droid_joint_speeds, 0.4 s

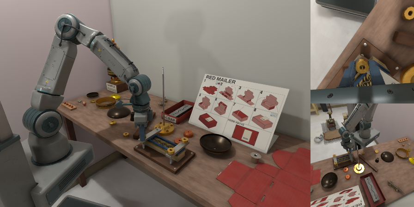R joints 18 26 -65 122 31 51 151, 185 -378 80, 0 0 -100, 95 30 0, 27. Torso joints 375. Base. Camera -451 -653 528, 87 29 -40, 31 -95 -3

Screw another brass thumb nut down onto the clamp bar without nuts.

[-0.08, 0.08, -0.12, 0.00, 0.10, 0.06, 0.30, 0.66, 0.001, 0.000, 0.000, 0.000]
